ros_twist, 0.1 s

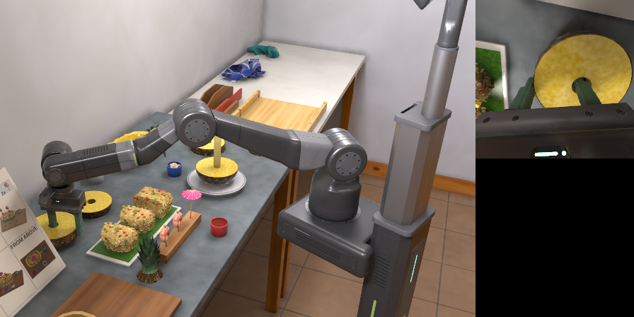R 554 584 886, -1 -1 -100, 82 57 -1, 60. Base. Camera -619 1257 1807, 57 -68 -47, -75 -66 4

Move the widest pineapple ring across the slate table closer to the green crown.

twist: {linear: {x: 0.000, y: 0.000, z: 0.000}, angular: {x: 0.04, y: -0.01, z: 0.00}}
gripper: {position: 0.050}
cmd_vel: {linear: {x: 0.000, y: 0.000}, angular: {z: 0.00}}
